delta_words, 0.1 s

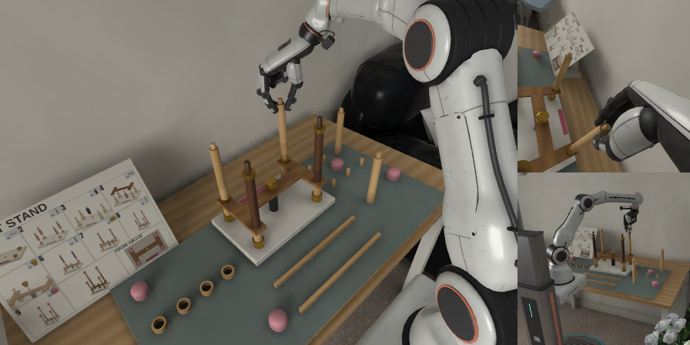R 25 450 824, 0 100 1, -99 0 12, 14, tips 21 49 176, 33 85 178, 8 85 178, -14 60 80, -31 59 73. Base. Camera 781, -6 65 76, 100 9 0

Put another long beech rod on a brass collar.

R right 4 down 8 away 2 tipnear 1 tipleft 1 close 14t501514496i499493498m501493497r500500500l501500500 B500500500
